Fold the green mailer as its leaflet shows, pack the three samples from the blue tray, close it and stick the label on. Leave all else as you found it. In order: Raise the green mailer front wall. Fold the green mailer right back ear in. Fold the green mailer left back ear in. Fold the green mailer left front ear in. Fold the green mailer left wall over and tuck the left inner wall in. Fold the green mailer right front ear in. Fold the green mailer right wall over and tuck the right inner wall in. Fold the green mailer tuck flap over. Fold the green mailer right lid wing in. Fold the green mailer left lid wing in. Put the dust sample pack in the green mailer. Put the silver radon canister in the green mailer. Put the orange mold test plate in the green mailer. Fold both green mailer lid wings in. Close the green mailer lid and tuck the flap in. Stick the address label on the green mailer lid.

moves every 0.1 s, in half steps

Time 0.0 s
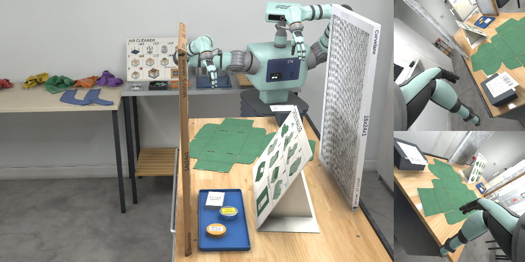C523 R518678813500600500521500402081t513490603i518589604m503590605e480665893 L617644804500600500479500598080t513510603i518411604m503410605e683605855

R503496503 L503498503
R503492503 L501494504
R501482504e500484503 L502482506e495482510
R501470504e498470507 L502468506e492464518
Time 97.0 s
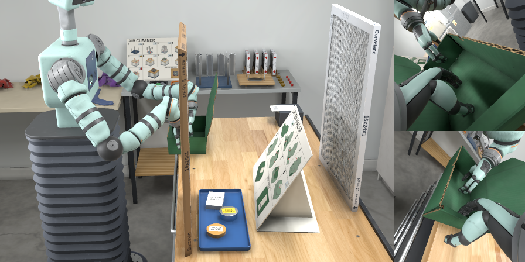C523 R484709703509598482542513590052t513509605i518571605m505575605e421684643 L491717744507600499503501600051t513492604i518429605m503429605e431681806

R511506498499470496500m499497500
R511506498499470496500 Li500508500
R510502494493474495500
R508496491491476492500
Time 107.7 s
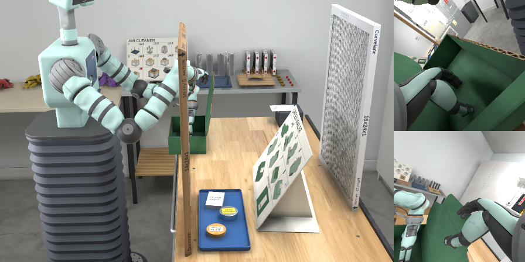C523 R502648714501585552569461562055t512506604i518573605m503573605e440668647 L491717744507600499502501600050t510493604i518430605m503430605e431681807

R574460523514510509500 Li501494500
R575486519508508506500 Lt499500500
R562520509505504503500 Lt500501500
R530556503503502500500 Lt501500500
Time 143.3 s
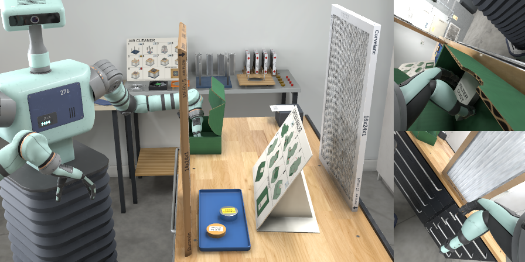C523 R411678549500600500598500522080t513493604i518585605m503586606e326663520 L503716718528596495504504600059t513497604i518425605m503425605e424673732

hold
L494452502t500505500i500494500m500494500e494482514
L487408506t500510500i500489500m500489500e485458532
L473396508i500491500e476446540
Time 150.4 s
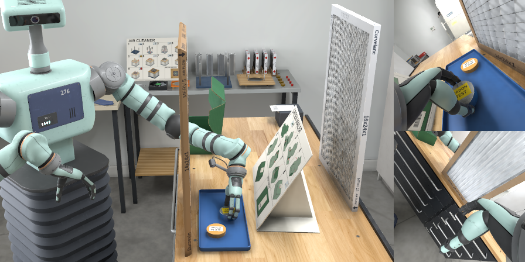C523 R411678549500600500598500522080t513493604i518585605m503586606e326663520 L523715584477596486483510598053t513494605i517428606m503428605e480673664

L496436538501498499500
L494438556500494500500
L489448572500492500500
L485460580500490500500
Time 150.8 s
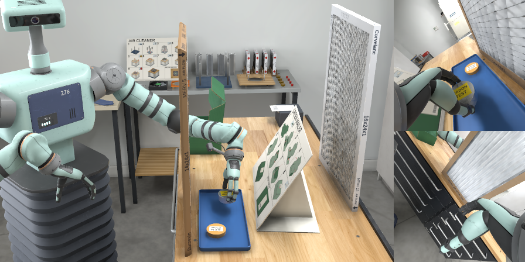C523 R411678549500600500598500522080t513493604i518585605m503586606e326663519 L522703595478597486479510597053t513494605i517428606m503428605e480672678

L481468584500488500500
L477472582500486503500
L473476581500486503500
L470480580500486500500e464492583
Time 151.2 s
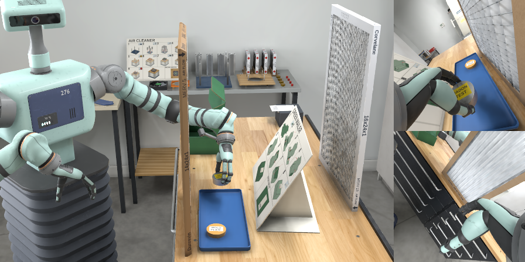C523 R411678549500600500598500522080t513493604i518585605m503586606e326663519 L517697613480596483469510595053t513494605i517428606m503428605e475669698

L468480582500486500500e457490581
L466480582501486501500e453484579
L466482582501484501500t499484498i500510499m501507499e450482576
L466484582500484500500e445482573
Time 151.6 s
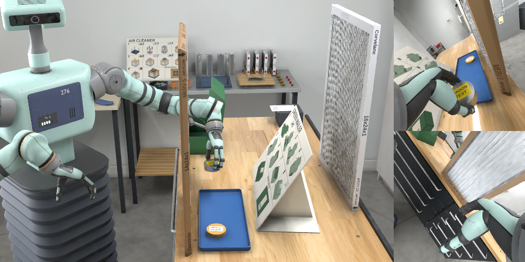C523 R411678549500600500598500522080t513493604i518585605m503586606e326663520 L510694630482597481458510590053t512494605i517428606m503428605e465667716

L463484581499486501500e438484569
L464482580500486503500e433484563
L466482582501484501500e430484557
L466482582501484501500
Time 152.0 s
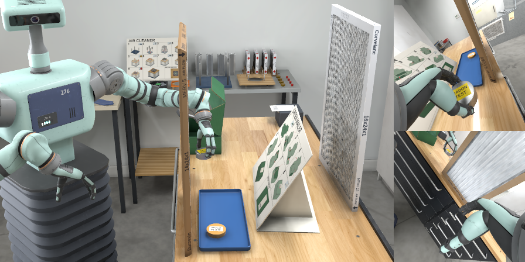C523 R411678549500600500598500522080t513493604i518585605m503586606e326663520 L503690648484596479448510585053t511494604i518429605m504428605e450663730

L468484582500484500500t502483499
L471484582500482500500
L474484585501482501500
L478486587501484501500e423488525
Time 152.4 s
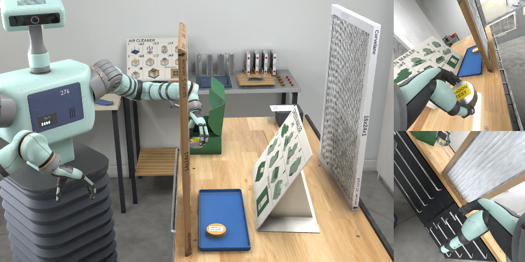C523 R411678549500600500598500522080t513493604i518585605m503586606e326663519 L497687666487596477437510577053t512494604i518429605m504428605e433660739

L481488587500484500500
L485490586500482500500
L489492587503482500500
L495494588503482500500
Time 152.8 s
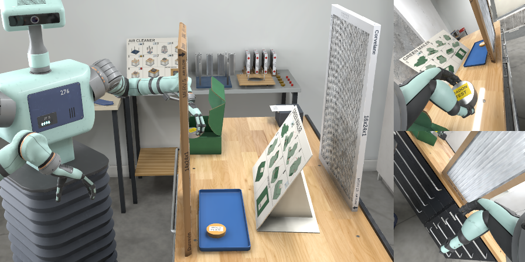C523 R411678549500600500598500522080t513493604i518585605m503586606e326663520 L494686685490596475428510568053t512494604i518429605m504428605e418657742

L498496588500482500500e455498500
L502500587500482500500e465522488
L508504584500480500500e475524487
L512510583501480501500e485512492
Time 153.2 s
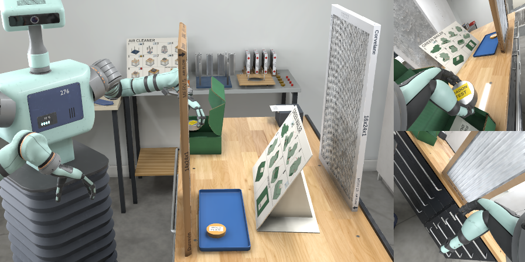C523 R411678549500600500598500522080t513493604i518585605m503586606e326663519 L495686704494596474419511557053t512494604i518429605m504428605e409660741

L514516582501480501500e490506495
L518524578501480499500
L520534573501482499500t503483499
L522544566503488500500
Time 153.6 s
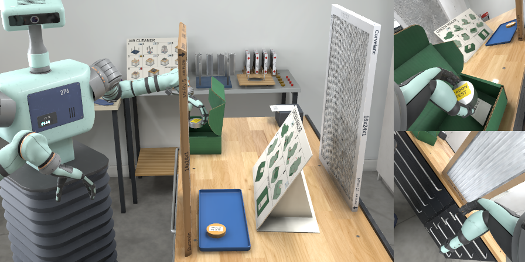C523 R411678549500600500598500522080t513493604i518585605m503586606e326663520 L498692722498596473411511545053t512494604i518429605m504428605e409662739

L522556558
L520566544500498500500
L515572532
L509564516
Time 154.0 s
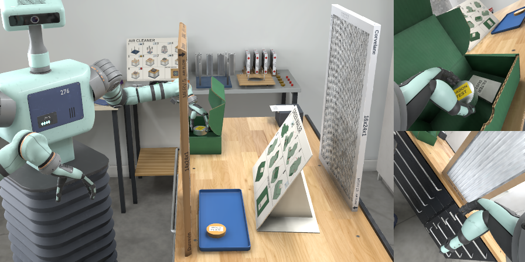C523 R411678549500600500598500522080t513493604i518585605m503586606e326663520 L503706733498596472410510543053t514494604i518428605m504428605e414668736

L504552504t500483499
L500534500
L500516500t500488500i499507500m500505500
L499504499t500496500i500502500m500502500
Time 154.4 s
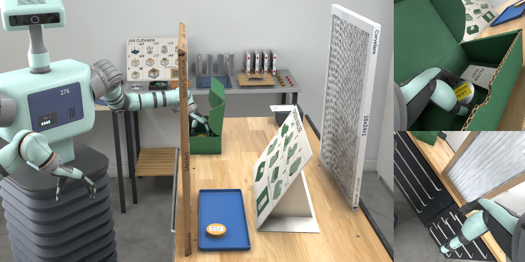C523 R411678549500600500598500522080t513493604i518585605m503586606e326663520 L503715734498596473410510543053t513495604i518428605m504428605e416672733

Lt501500500i500499500m500499500
Lt500501500i500499500m500499500
Lt500501500i500498500m500498500
Lt500502500i500498500m500497500
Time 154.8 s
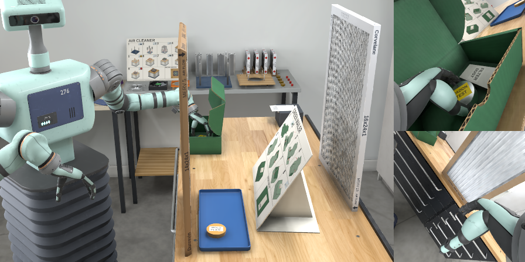C523 R411678549500600500598500522080t513493604i518585605m503586606e326663520 L503715733498596473410510543057t514497604i518426605m504427605e416672733

Lt500504500i500495500m500495500
Li500496500
Lt499502500
Lt499500500
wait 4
L500498497
hold
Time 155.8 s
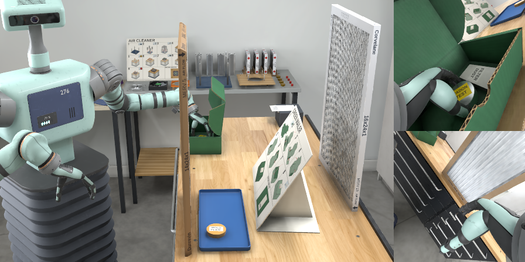C523 R411678549500600500598500522080t513493604i518585605m503586606e326663520 L503716733498596473410510543065t513500604i518422605m503422605e416672733

hold
hold
L498454494504506499500e497486511
L495414491509514498500
L490402482513522499500
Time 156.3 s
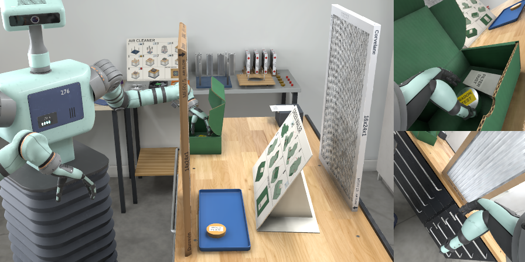C523 R411678549500600500598500522080t513493604i518585605m503586606e326663520 L503707733498597477413509548065t513500604i518422605m503422605e415668736

L483406472514528498500
L474416456516530497500
L468426443514530495500t500503500i500497500m500497500
L461436435514530495500t500506500i500493500m500494500e483482507
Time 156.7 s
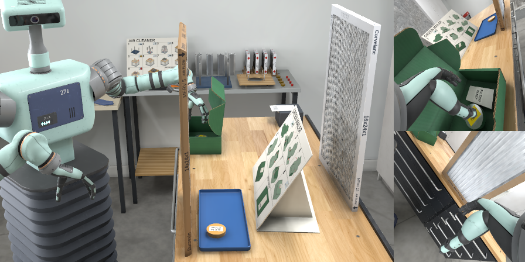C523 R411678549500600500598500522080t513493604i518585605m503586606e326663520 L498688724497599490425504566066t513500604i518421605m503421605e412657742

L459444432514528495500i500494500e489500499
L465452440512524495500e495514494
L472464453509520495500t500501500e499510496
L483480475m500499500
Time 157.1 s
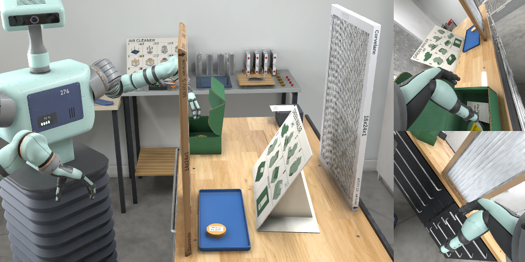C523 R411678549500600500598500522080t513493604i518585605m503586606e326663520 L491679713499600500437500578077t513506604i518415605m503416605e411658742

L493494493500504500500
L499498499
hold
B500500499
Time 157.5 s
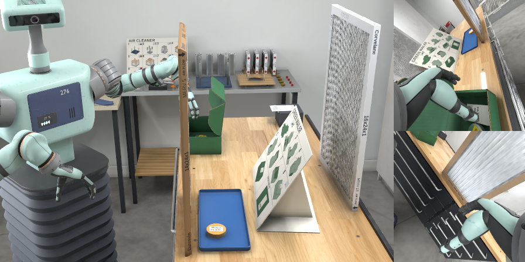C523 R411678549500600500598500522080t513493604i518585605m503586606e326663520 L490678711500600500440500580078t513506604i518415605m503415605e410658742

B502501491
B505503477
B507505462
B510507449
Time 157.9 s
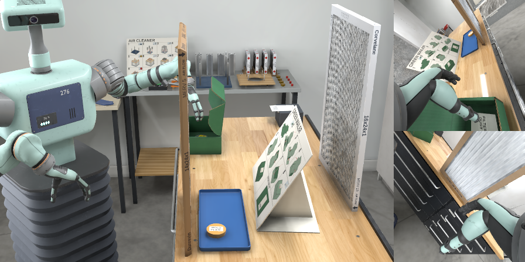C523 R407678546500600500599500515080t513493604i518585605m503586606e321663523 L496678703500600500445500584078t513506604i518415605m503415605e420658739

B512508439
B514509434
B514509432
B513508434
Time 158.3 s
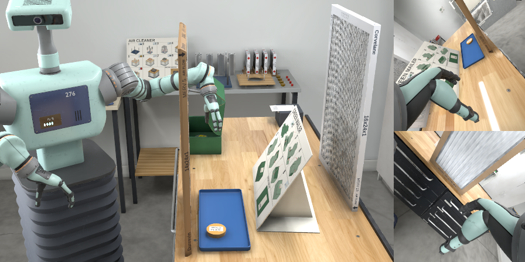C523 R397678540500600500600500495080t513493604i518585605m503586606e307663533 L515678675500600500463500593078t513506604i518415605m503415605e447658726

B512507441
B510506451
B507505464
B504503480
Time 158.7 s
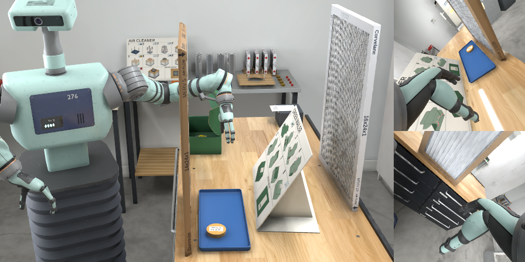C523 R388678535500600500598500480080t513493604i518585605m503586606e297663543 L525678651500600501477499597078t513506604i518415605m503415605e465657712

hold
hold
hold
hold
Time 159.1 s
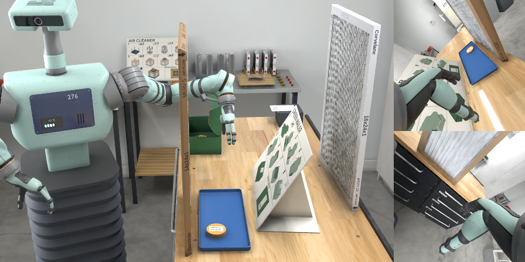C523 R387678536500600500598500479080t513493604i518585605m503586606e297663544 L526678650500600500479500598078t513506604i518415605m503415605e467658711

hold
hold
hold
hold
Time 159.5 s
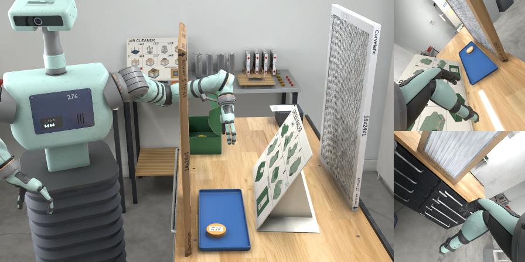C523 R387678535500600500598500479080t513493604i518585605m503586606e297663544 L526678650500600500478500598078t513506604i518415605m503415605e467658711

hold
hold
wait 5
L496462471500508500500t500502500i500498500m500498500
L493430444500516500500e559464491
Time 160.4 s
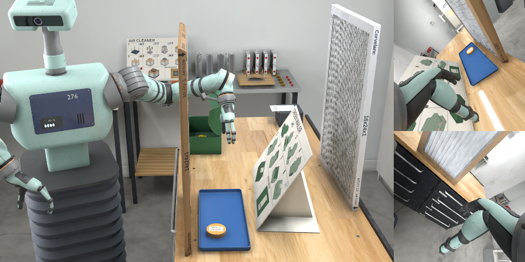C523 R387678536500600500598500479080t513493604i518585605m503586606e297663544 L525675648500600500481500598079t513507604i518414605m503415605e469655711

L493422432500518500500e569472479
L493424426500518500500e572462476
L493432420500518500500
L492440416500518500500
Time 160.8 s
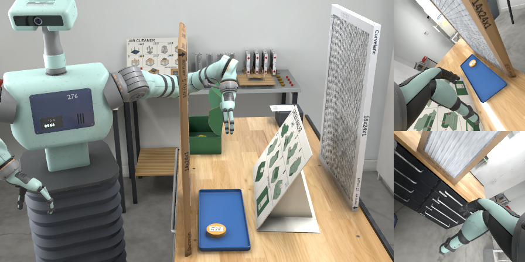C523 R387678535500600500598500479080t513493604i518585605m503586606e297663544 L524659632500600501495499600080t513508604i518413605m503414605e485646706

L491456412497518500500
L488476406497518500500
L490504405499518499500
L490528407499516499500
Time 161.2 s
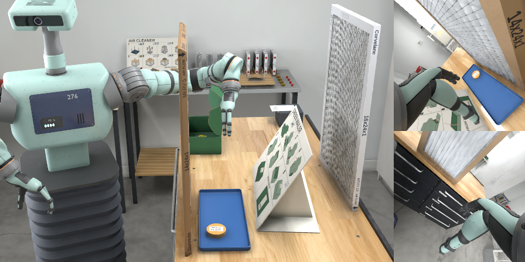C523 R387678535500600500598500479080t513493604i518585605m503586606e297663544 L523654611501600501509499600080t513508604i518413605m503414605e500638695

L488546414497516500500
L486558421497518500500e533520447
L484566428497518500500
L484570431497516500500
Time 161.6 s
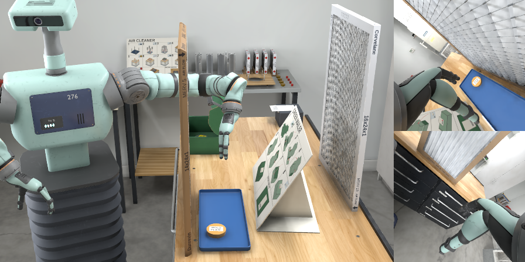C523 R387678535500600500598500479080t513493604i518585605m503586606e297663544 L520667593500600501522499598080t513508604i518413605m503414605e508640683

L483572432499516499500
L481572431499518499500
L480570429497518500500
L480570429497516500500e508560431
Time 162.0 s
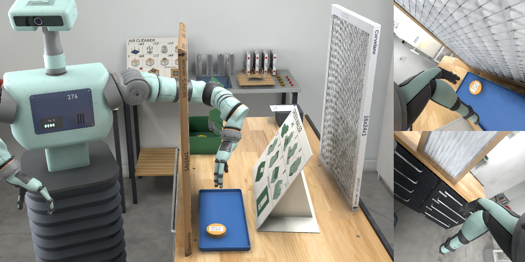C523 R387678535500600500598500479080t513493604i518585605m503586606e297663544 L517683578501600501534499594080t513508604i518413605m503414605e513645669

L477570429497516500500
L476566431497516500500
L479556441497512500500
L481544455499508499500
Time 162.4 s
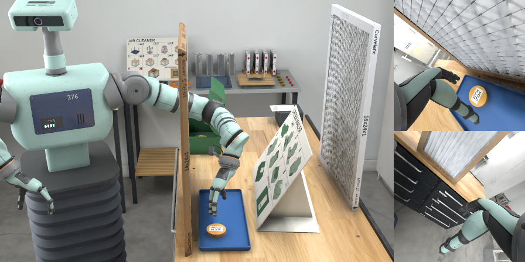C523 R387678535500600500598500479080t513493604i518585605m503586606e297663544 L513697563500600500544500590080t513508604i518413605m503414605e513658654

L487524477499506499500
hold
L496498501
hold
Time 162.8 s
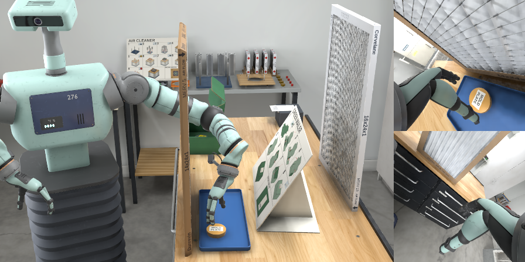C523 R387678535500600500598500479080t513493604i518585605m503586606e297663544 L512701560501600500546500589080t513508604i518413605m503414605e512660651

hold
hold
L497498503
hold
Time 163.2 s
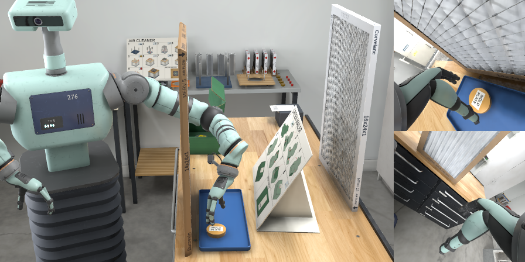C523 R387678535500600500598500479080t513493604i518585605m503586606e297663544 L512701560501600500546500589080t513508604i518413605m503414605e512660651

hold
hold
L497520505500498500500t500496501i500505501m500504500
L495544507
L497552505t500498500i500502500m500499500
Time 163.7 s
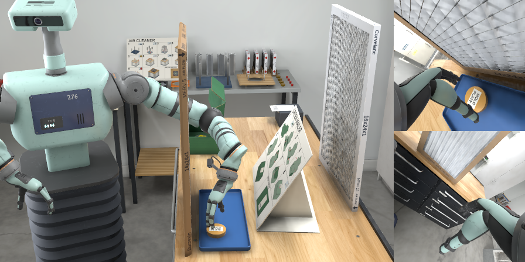C523 R387678535500600500598500479080t513493604i518585605m503586606e297663544 L512706561501600500545500589076t513505605i518417606m503416605e511663652

L497550505t500496501i500502500m500501500
L497540503t500500499i500500499m500502500
L499528501t500499500i500501500m500501500
L499512501t500494501i500504501m500503500
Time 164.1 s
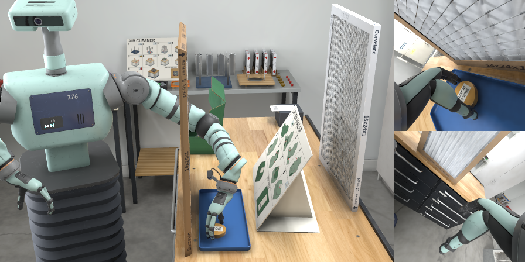C523 R387678535500600500598500479080t513493604i518585605m503586606e297663544 L511716561500600500545500589072t513503605i518419605m503417605e508668651

Lt500501500i500501500m500501500
Lt500495500i500504500m500502500
Lt500503499i500499499m500502500
Lt500500499i500503500m500505500
Lt500499499i500503500m500505500
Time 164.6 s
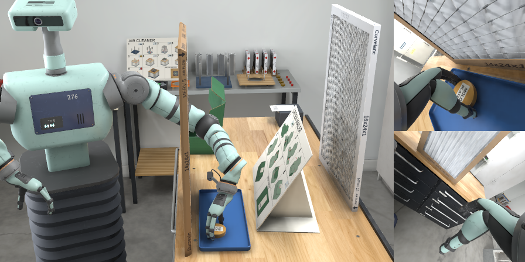C523 R387678535500600500598500479080t513493604i518585605m503586606e297663544 L512716561501600500545500589067t513501605i518422606m503421605e508668651

Li500504500m500505500
Lt500496500i500503500m500505500
Lt500495500i500504500m500505500
Lt500495500i500504500m500505500
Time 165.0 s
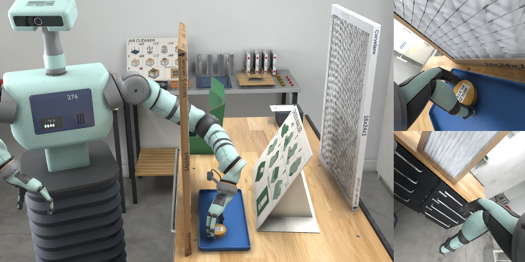C523 R387678535500600500598500479080t513493604i518585605m503586606e297663544 L512716561501600500545500589057t513497605i518426606m504427605e508668651

Lt500499500i500504500m500505500
Lt500497500i500501500m500501500
Lt500490500i500504500m500502499
Lt501483499i500507499m500503499
Li500508499m500505499
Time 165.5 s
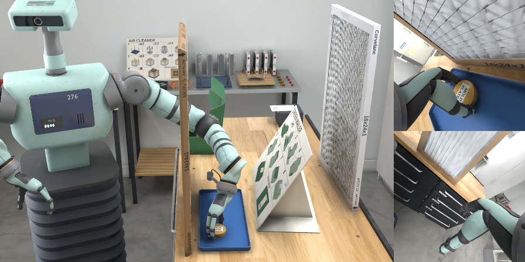C523 R387678535500600500598500479080t513493604i518585605m503586606e297663544 L512716561501600500545500589054t513495604i518428605m503428605e508668651

Lt501483499i500510499m500507499
Li499511500
hold
Lt500484499
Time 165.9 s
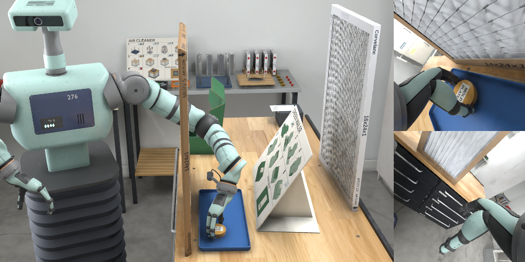C523 R387678535500600500598500479080t513493604i518585605m503586606e297663544 L512716561501600500545500589053t513494604i518428605m503429605e508668651

hold
L499490501500502500500
L500454503500508500500e510484499
L502416506500514500500
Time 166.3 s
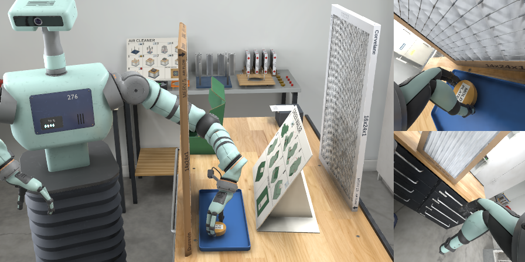C523 R387678535500600500598500479080t513493604i518585605m503586606e297663544 L512712561501600500548500588053t513494604i517428606m503429605e509667651

L508402512500520500500
L515402516500524500500
L517402519500524500500
L516406521500524500500
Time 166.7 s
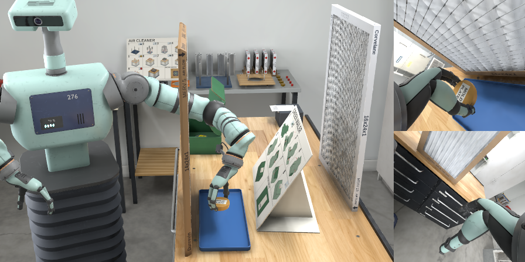C523 R387678535500600500598500479080t513493604i518585605m503586606e297663544 L515691564501600500561500579053t513494604i517428606m503429605e515654652

L512418516501520501500
L506436513501516501500
L501462507
L500486503500504500500
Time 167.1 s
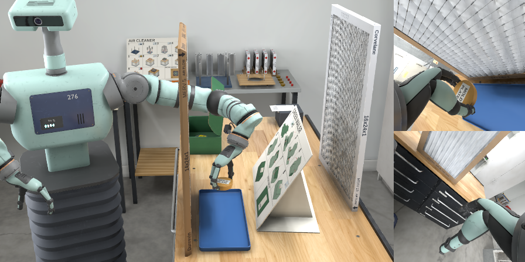C523 R387678535500600500598500479080t513493604i518585605m503586606e297663544 L517678567501600500570500571053t513494604i517428606m503429605e518645651

L499496501
hold
hold
B499499506
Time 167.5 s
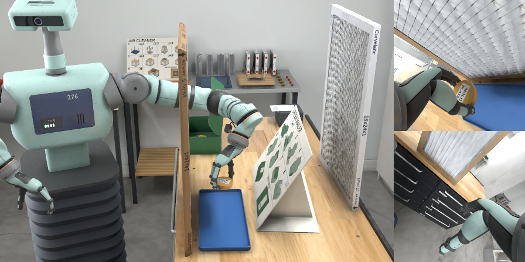C523 R387678535500600500598500479080t513493604i518585605m503586606e297663544 L517678567501600500571500571053t513494604i517428606m503429605e518645651

B496497515
B493495526
B491493537
B489491547
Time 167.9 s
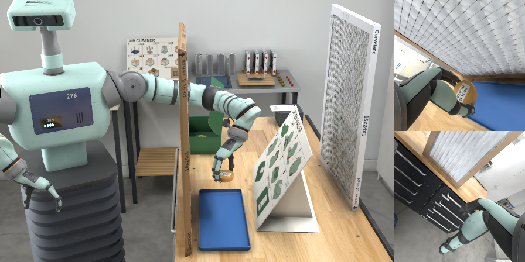C523 R392678538500600500599500488080t513493604i518585605m503586606e300663539 L519678581501600500564500577053t513494604i517428606m503429605e513645663

B486490554
B484489562
B483487568
B483486573
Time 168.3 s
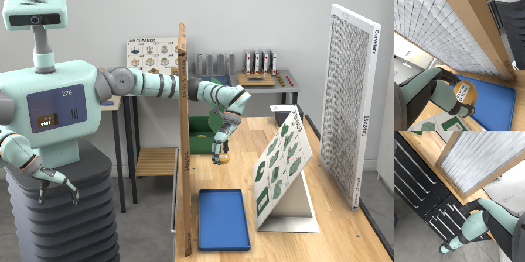C523 R402678545500600500600500508080t513493604i518585605m503586606e311663529 L517678613501600500548500588053t513494604i517428606m503429605e497645690

B482485576
B481485577
B481485578
B482485576
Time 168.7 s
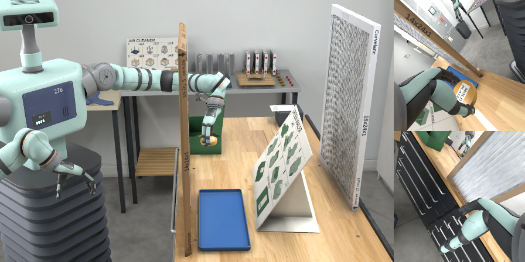C523 R411678556500600500595500531080t513493604i518585605m503586606e327663519 L507678649501600500525500597053t513494604i517428606m503429605e469645719

B483486572
B484487567
B485488561
B487490554
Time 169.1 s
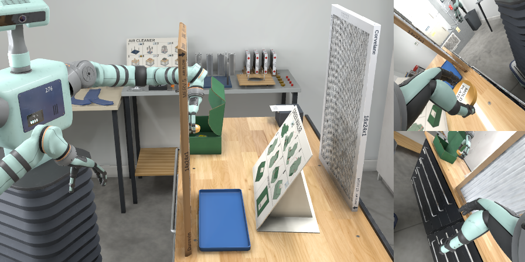C523 R417678566500600500587500550080t513493604i518585605m503586606e342663513 L492678677501600500505500600053t513494604i517428606m503429605e440645738

B489492545
B491493535
B494495525
B497497514
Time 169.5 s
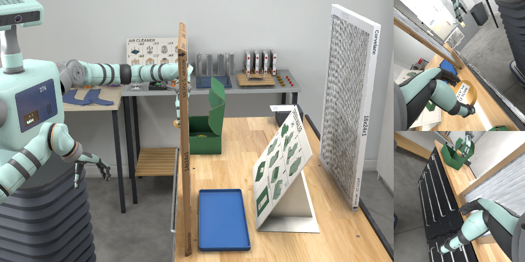C523 R419678572500600500581500558080t513493604i518585605m503586606e351663511 L483678689501600500496500600053t513494604i517428606m503429605e423645746

B499501505
B501507503
B502515507
B503524512
